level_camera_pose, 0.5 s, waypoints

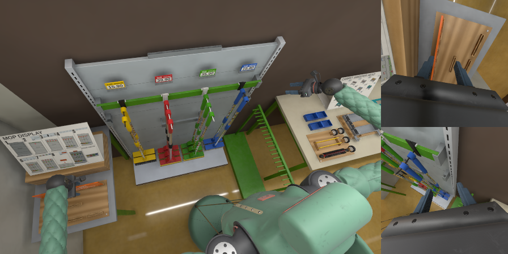R 682 883 681, -58 70 42, 59 0 81, 60. L -537 1184 125, 0 100 0, 24 0 -97, 50. Base. Camera 1355, 8 91 41, 100 -9 0
R670721420442570542559500581060 L366796281500600500524500403050 B500500500

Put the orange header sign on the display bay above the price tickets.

L345807283500600500524500403030 B500499500
